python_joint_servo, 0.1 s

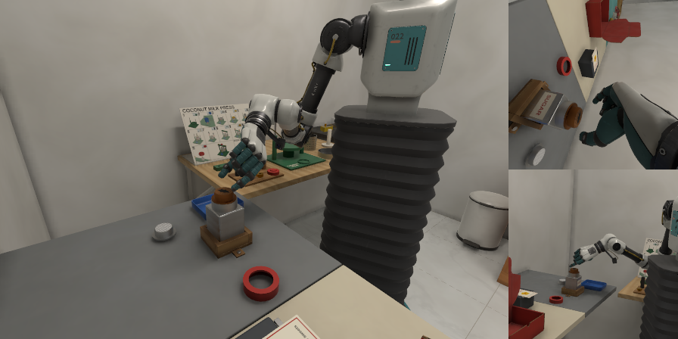R joints -6 20 125 16 -57 -57, 474 -311 166, 62 -47 -63, 61 79 1, 42, tips 15 7 124, 15 86 126, 6 43 74, -10 40 66, -22 39 60. Torso joints 405. Camera 916 -34 387, -84 -41 -35, -44 90 1
arm.servo_j([-0.098, 0.355, 2.179, 0.287, -0.992, -1.000])
arm.gripper.move(0.042)
arm.move_thumb(0.015, 0.007, 0.124)
arm.move_index(0.015, 0.086, 0.126)
arm.move_middle(0.006, 0.043, 0.074)
arm.move_ring(-0.010, 0.040, 0.066)
arm.move_little(-0.022, 0.039, 0.060)
torso.move(0.405)

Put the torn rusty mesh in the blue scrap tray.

arm.servo_j([-0.141, 0.332, 2.109, 0.243, -0.845, -1.044])
arm.gripper.move(0.031)
arm.move_thumb(0.015, 0.017, 0.124)
arm.move_index(0.015, 0.078, 0.126)
arm.move_middle(0.006, 0.043, 0.073)
arm.move_ring(-0.010, 0.040, 0.065)
arm.move_little(-0.021, 0.039, 0.060)
